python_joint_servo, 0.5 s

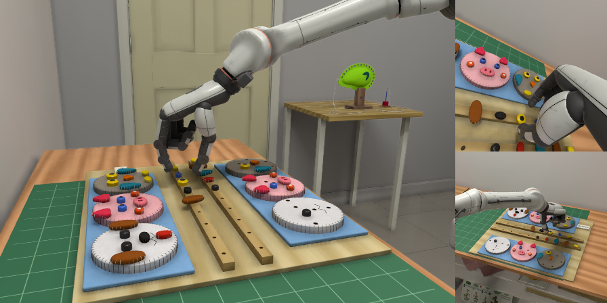R joints 27 29 81 1 33 -21, 751 -306 68, 7 -2 -100, 93 -35 7, 23, tips 21 35 177, 22 98 178, 9 62 105, -14 57 94, -30 56 85. Torso joints 270. Base. Camera 909 497 321, -30 -92 -26, -95 31 1
arm.servo_j([0.469, 0.514, 1.422, 0.013, 0.573, -0.367])
arm.gripper.move(0.023)
arm.move_thumb(0.021, 0.035, 0.177)
arm.move_index(0.022, 0.098, 0.178)
arm.move_middle(0.009, 0.062, 0.105)
arm.move_ring(-0.014, 0.057, 0.094)
arm.move_little(-0.030, 0.056, 0.085)
torso.move(0.270)
base.move(0.000, 0.000, 0.000)

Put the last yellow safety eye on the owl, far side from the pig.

arm.servo_j([0.469, 0.539, 1.452, 0.048, 0.510, -0.371])
arm.move_thumb(0.022, 0.036, 0.177)
arm.move_index(0.021, 0.098, 0.178)
arm.move_ring(-0.014, 0.057, 0.093)
arm.move_little(-0.030, 0.056, 0.084)
